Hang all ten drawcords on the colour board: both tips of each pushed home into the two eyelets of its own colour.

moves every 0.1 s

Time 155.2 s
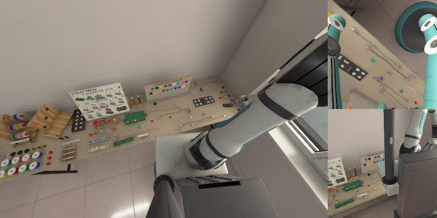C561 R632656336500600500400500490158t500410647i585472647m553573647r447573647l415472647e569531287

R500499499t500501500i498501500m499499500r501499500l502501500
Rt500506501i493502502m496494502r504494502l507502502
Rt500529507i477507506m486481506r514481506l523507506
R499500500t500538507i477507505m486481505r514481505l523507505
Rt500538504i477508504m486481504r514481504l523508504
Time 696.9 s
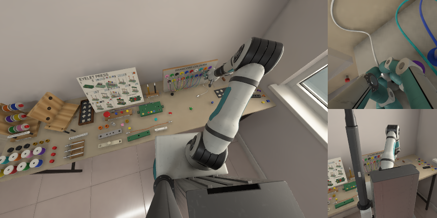C561 R593676429484583554477444580030t500528600i508495645m512517647r487517646l493494644e571554327

R500498499500500500500
R500498497
R500499496r501499500
R501498494m499499500r501498500l519505486
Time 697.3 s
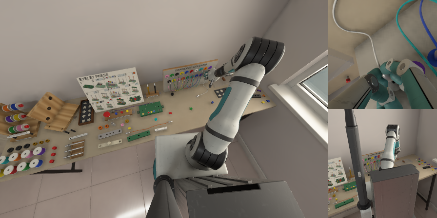C561 R593676427484583554477444580030t500528600i508498644m513517647r488517647l493498644e572554326

R501498493i484504490l519503486
R501498495i485503490m498498499r502498499l519502486
Rm497498498r502498498
Rr503498497
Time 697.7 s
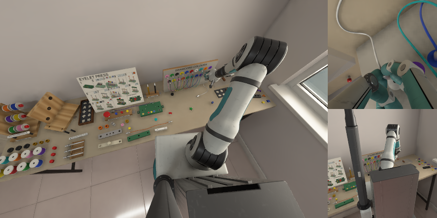C561 R593675426484583554477444580030t500528600i508500644m512516647r487516647l493499644e572553325

hold
hold
R499497498504500501500
R499495498507500502500
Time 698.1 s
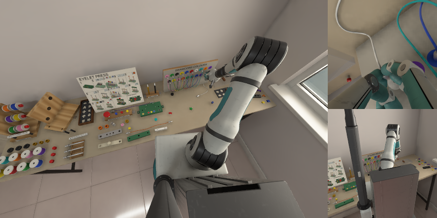C561 R593675426484581556478442578029t500528600i508500644m512516646r488515645l493499644e572552325

R499496499506500501500
R499497502
R499499503
R499499502
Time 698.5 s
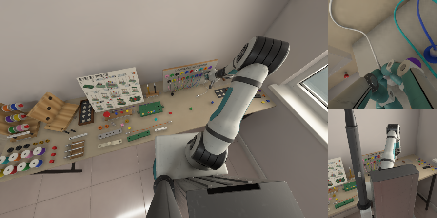C561 R593674427483578560478438575029t500528600i508500644m512516646r488515645l493499644e572552325

R499499502
R499498502
R499498503
R500497504
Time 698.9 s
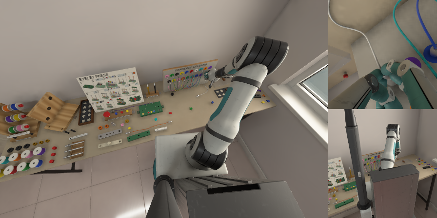C561 R592674428483578560478438575028t500528600i508500644m512516646r488515645l493499644e572553325

R500497505499500500500
R499498504497500499500
R498498504497500499500m500502501r499502502
R498498505497500499500m500503502r499504504
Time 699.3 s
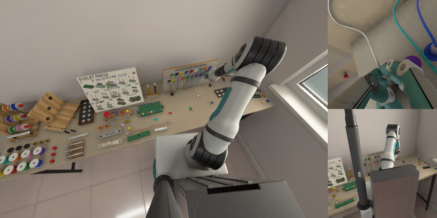C561 R593673429484581557478441577028t500528600i508498644m512515646r489515645l493498644e571553326

Rm500504502r499504504
Rm500504502r500502502
Rm499502501r500499499
Rm499499499r501498498
hold
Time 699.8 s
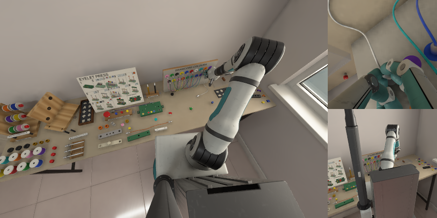C561 R592673430484582555477442578031t500528600i508498644m512518647r488517647l493498644e571553326

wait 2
Rm502503500r496505500
Rm503505501r494509500
Rr496506500
Rm501501501r499502501
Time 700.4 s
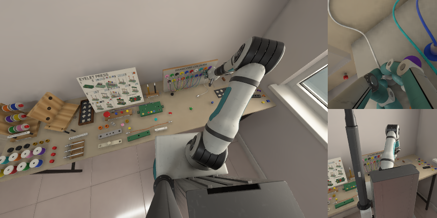C561 R592673430484582555477442578037t500528600i508499644m514521648r485521646l493498644e571553327

hold
Rm499499500r500501503
hold
Rr501500500
Rr502499498
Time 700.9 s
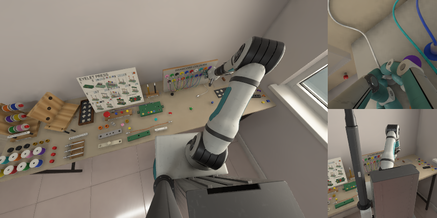C561 R592673430484582556477442578036t500528600i508499644m514520648r485521649l493498644e571553326

Rr502499497
hold
Rr499501500
hold
R499498504499500499500
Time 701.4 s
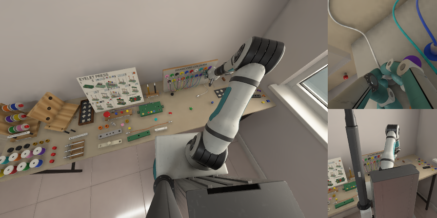C561 R592673430484582555477442578035t500528600i508498644m513520648r486520646l493498644e571553326

R498498506498500499500
R497497507497500499500r499502502
R497498509m500503500r498505503
R497499510i485506490m500506501r498509505
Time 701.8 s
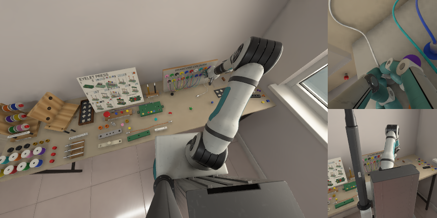C561 R592673431485584553477445580031t500528600i508496644m513516647r486516646l493496644e570554328

R497500510i485506490m500511502r497513505
R497501510m500515503r497517505
R497502511499499500500m500519504r497521504
R497501511
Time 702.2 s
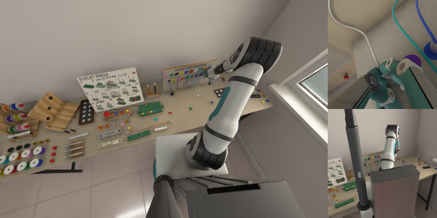C561 R592673432485583553477445580032t500528600i508497644m513517647r485518648l493496644e570554329

R496499512
Rm500503501r500503499
Rm499504501r500504498
Rm499507502r500508498
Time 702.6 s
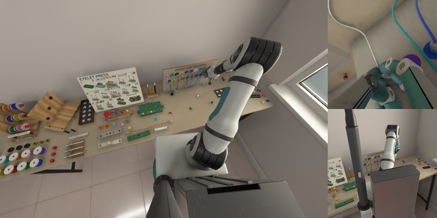C561 R592673432484583553477445580029t500528600i508495644m513515646r486514645l493494644e570554329

Rm499514504r499515501
R497500509m500520505r499521504
R499499502500500499500m501525505r499527506
R501498496501500499500
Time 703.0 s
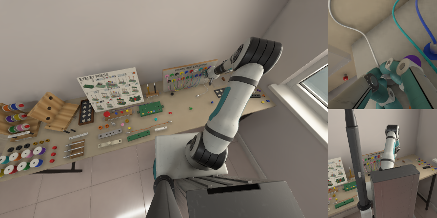C561 R592673430484583553477445580033t500528600i508498644m513520648r486519645l493497644e570554328

R500497497m501500499r499502503
R499496500m502494498r498496503
R499496501500500500500m503490496r498491502
Ri485503490r498492501
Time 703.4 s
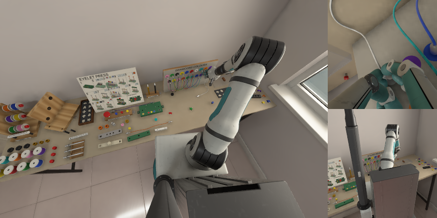C561 R593673429484583553477444580035t500528600i508500644m514518647r484519649l493499644e571553326

Rm500500499r500498499
Rm499503502r501503499
hold
Ri509497501m501504501r500505499l491497501
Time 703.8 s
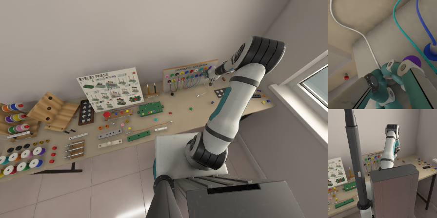C561 R593673429484583553477444580034t500528600i508500644m514519647r485518648l493499643e571553326

hold
Ri509497500m501502499l491497500
Ri509497502l492498502
Ri503498501l497499501
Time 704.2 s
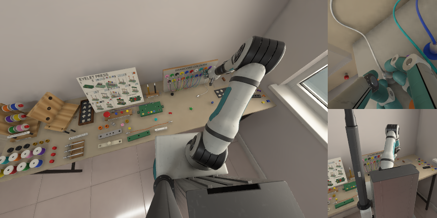C561 R593673429484583553477444580037t500528600i517497644m515521647r485521647l484496644e571553326

Ri500499501
Ri498500500
Rl501500500
hold
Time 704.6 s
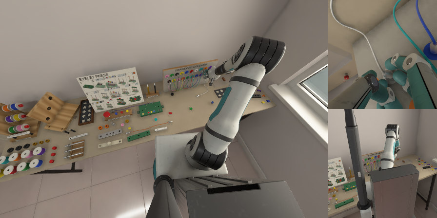C561 R593673429484583553477444580037t500528600i517496645m515521647r485521647l483495645e571553326

hold
hold
R502494488
R505490476500499500500
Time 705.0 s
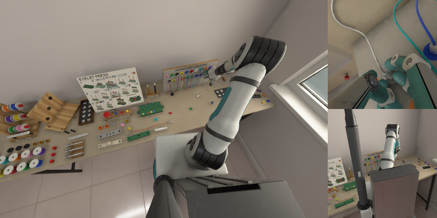C561 R593672427484583553477444580037t500528600i517496645m515521647r485521647l484496645e571552324

R506491470498491499500i499500501l501500501
R505497471496482498500i499499501l501500502
R502506479494476497500
R499512486493472495500
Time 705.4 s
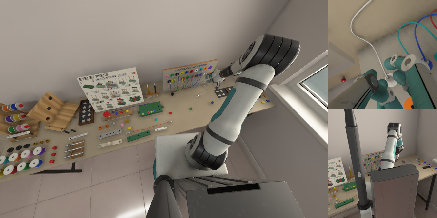C561 R595671416476586544457449575037t500528600i516495646m515521647r485521647l484495646e574550321

R496512488493470494500
R495510488494469494500i499500501
R493507488495470493500
R492506488495470492500i499500500l500499500
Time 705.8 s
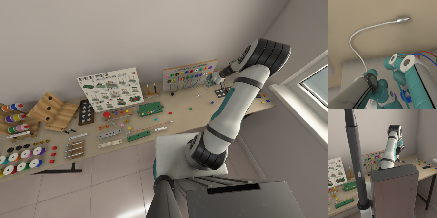C561 R593676410469592523423461550038t500528600i516495647m515521647r485521647l484496647e575554325

R490504488496470491500
R489504487497470491500
R488503487497471490500
R487505487498471490500
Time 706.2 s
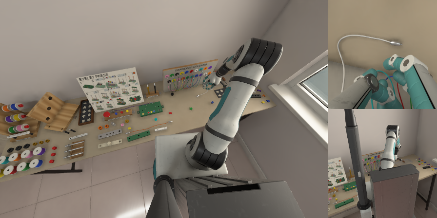C561 R588679404476597505404475512037t500528600i515495646m515521647r485521647l485495647e571555328

R486506486500471490500
R486507486500472490500
R487507487501474490500
R488507488502478491500
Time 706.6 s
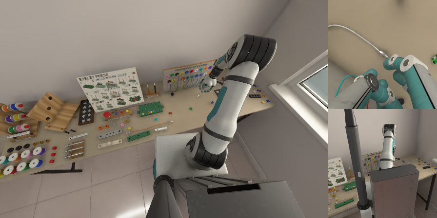C561 R583682398490600498405490470038t500528600i515495646m515521647r485521647l485495647e565552327

R490506490502483493500
R493504493501487495500
R497502496501493498500
R499500498
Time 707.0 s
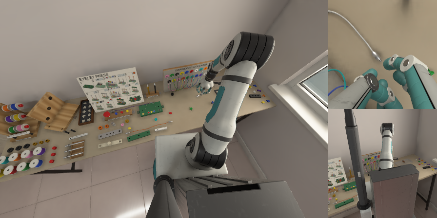C561 R580684396498600499413498451037t500528600i515495646m515521647r485521647l485495647e561550326

R500499499500500500500
hold
R500500500
R502508505
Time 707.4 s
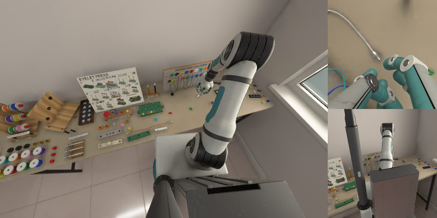C561 R580685396498600499413498451038t500528600i515495646m515521647r485521647l485495647e561550326

R503517510500501500500
R503524512
R503526512500501500500
R502525507
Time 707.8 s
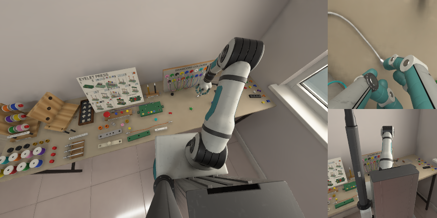C561 R581694401498600499412498452037t500528600i515495646m515521647r485521647l485495647e563558333

R501523503
R500518500
R500512500
R500505499
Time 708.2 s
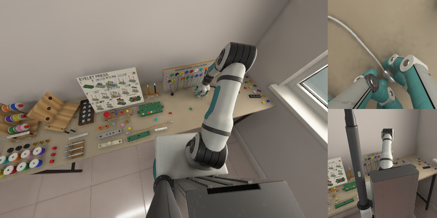C561 R582703402498600499412498452038t500528600i515495646m515521647r485521647l485495647e564564337

hold
hold
hold
Rm494492500r506492500
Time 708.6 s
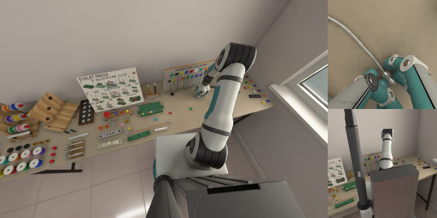C561 R582703402498600499412498452037t500528600i515495646m515521647r485521647l485495647e564564337

hold
hold
Rm496495499r504494498
R500499499500501500500m493495498r506493497
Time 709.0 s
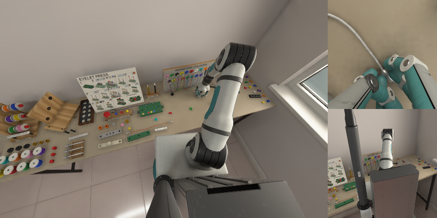C561 R582703402498600499412498453026t500528600i515495646m512513647r488513648l485495647e564564337

Rm491495497r508493496
Rm490496497r510495495
Rm489498496r512498495
Rm489501496r513501495
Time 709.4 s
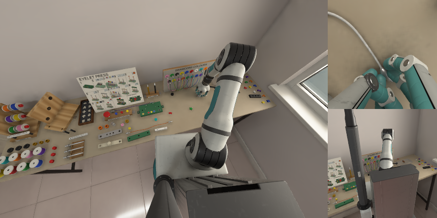C561 R582703402498600499412498453022t500528600i515495646m510511647r489510646l485495647e564564337

hold
hold
hold
R500489499
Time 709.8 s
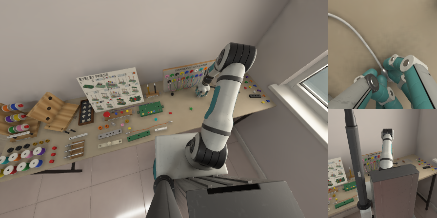C561 R582703401498600499412498453024t500528600i515495646m511512647r490512646l485495647e564564337

R501477499500501500500
R501464500500504500500
R502456502500508501500
R503454504500515502500
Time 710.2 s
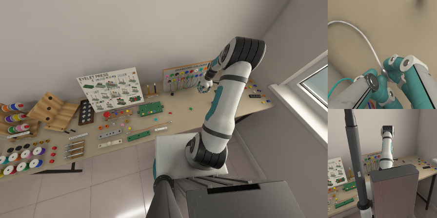C561 R582686403497600499408497462024t500528600i515495646m511513647r490512646l485495647e563556332

R503456506500522502500
R503458507500526502500
R503460508501527503500
R502461508501528503500
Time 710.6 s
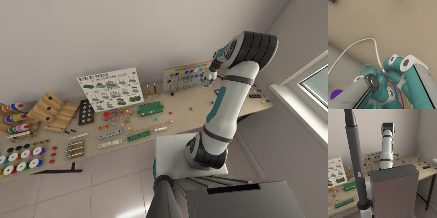C561 R583669406494600502400494500024t500528600i515495646m511513647r490512646l485495647e562549325

R501461507501528502500
R500461507501528502500
R499462506502528502500
R498462506502528502500
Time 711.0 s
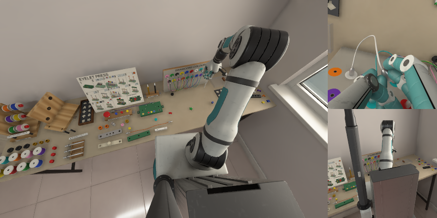C561 R583652410493599507410491542024t500528600i515495646m511513647r490512646l485495647e561544319

R495463505501528503500
R487469503500528504500
R479476502499528504500
R477480506498528503500
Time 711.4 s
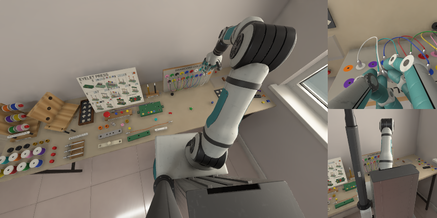C561 R576639412492599510436487575024t500528600i515495646m511513647r490512646l485495647e557539314

R479483510498528501500
R484485511499525500500
R488487511499520499500
R491490509499515499500
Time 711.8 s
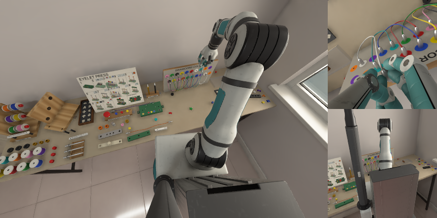C561 R570633417496599510465489593024t500528600i515495646m511513647r490512646l485495647e554539315

R494493505499511500500
R497496502500506500500
hold
hold
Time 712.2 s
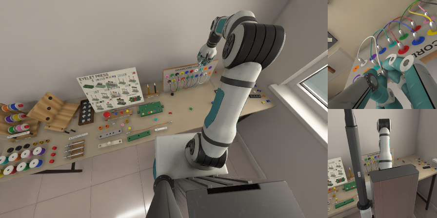C561 R568632418497599510472490596024t500528600i515495646m511513647r490512646l485495647e553540316

hold
hold
hold
hold
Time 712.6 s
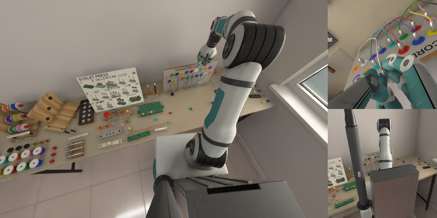C561 R568632418497599510472490596024t500528600i515495646m511513647r490512646l485495647e553540316

hold
hold
R498501509498500500500
R496504518496500499500
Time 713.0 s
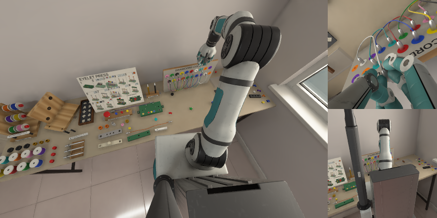C561 R568633421497600508472492596024t500528600i515495646m511513647r490512646l485495647e553541318

R495508521496500499500
R495509518497500499500
R497509510
R500509502
